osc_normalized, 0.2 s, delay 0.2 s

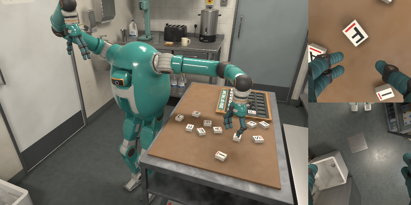R 370 -40 387, 0 0 -100, 0 100 0, 126, tips 0 -75 146, 12 74 147, -12 74 147. L 103 704 84, 1 -1 -100, 52 86 -1, 48, tips 0 33 145, 12 -32 147, -12 -31 146. Base. Camera 979 947 679, -68 -56 -47, -62 78 -2

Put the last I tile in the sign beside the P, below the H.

[0.000, 0.000, 0.000, 0.000, 0.000, 0.000, -1.00, 0.000, 0.000, 0.000, 0.000, 0.000, 0.000, 0.000, 0.000, 0.000, 0.253, 0.005, -0.024, 0.005, -0.004, -0.529, 0.23, 0.000, 0.000, 0.000, 0.000, 0.000, 0.000, 0.000, 0.000, 0.000, 0.000, 0.000, 0.000]
